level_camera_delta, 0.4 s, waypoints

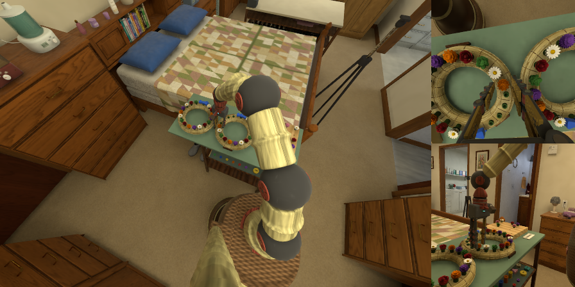R 29 838 567, 0 100 -1, -87 1 50, 42. Base. Camera 1717, 0 90 45, 100 0 0

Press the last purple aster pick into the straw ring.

R526471492500500500500 B500500500
